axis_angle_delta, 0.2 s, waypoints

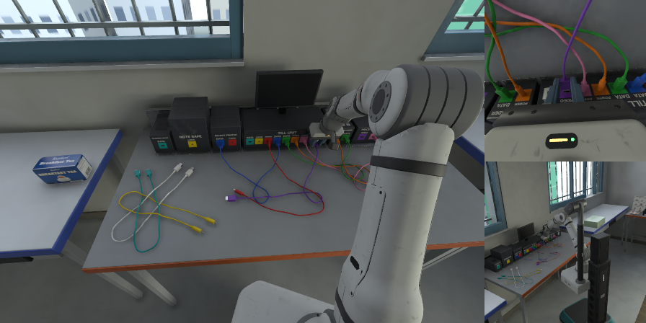R 702 80 50, 35 13 -93, -36 93 0, 20. Base. Head 17 46. Camera 1 174 603, 66 21 -72, 30 -95 0

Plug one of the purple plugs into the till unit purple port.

position: 0.7 0.3 0.0; rotation: -0.63 -0.63 0.45 0.2; gripper: 0.0
base: 0.0 0.0 0.0
